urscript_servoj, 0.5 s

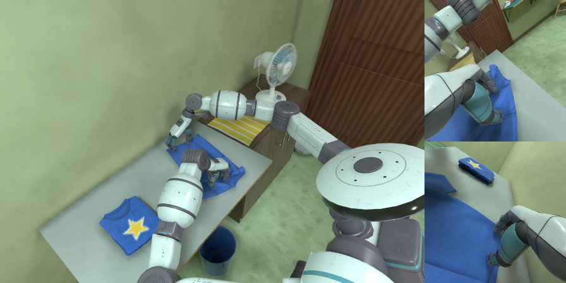R joints 121 37 -82 61 -67 67 129, 937 -200 29, 0 1 -100, 33 94 1, 57, tips 22 19 154, 30 97 154, 6 96 155. L joints 110 28 -72 104 96 -71 -29, 643 -106 29, 0 1 -100, 19 98 1, 52, tips 21 -22 153, 30 -94 155, 6 -95 154. Torso joints 287. Camera 267 518 970, 40 -61 -69, -84 -54 0
servoj([2.1149, 0.6394, -1.4386, 1.0729, -1.1706, 1.1734, 2.2442]) # right
rq_move(133) # right
set_thumb([0.022, 0.019, 0.154]) # right
set_index([0.030, 0.097, 0.154]) # right
set_middle([0.006, 0.096, 0.155]) # right
servoj([1.9207, 0.4815, -1.2507, 1.8127, 1.6781, -1.2439, -0.5128]) # left
rq_move(143) # left
set_thumb([0.021, -0.022, 0.153]) # left
set_index([0.030, -0.094, 0.155]) # left
set_middle([0.006, -0.095, 0.154]) # left
set_torso([0.287])

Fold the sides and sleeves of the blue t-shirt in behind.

servoj([2.1081, 0.6417, -1.4381, 1.0741, -1.1710, 1.1683, 2.2396]) # right
servoj([1.9138, 0.4814, -1.2529, 1.8112, 1.6703, -1.2384, -0.5117]) # left
rq_move(142) # left
set_thumb([0.022, -0.022, 0.153]) # left
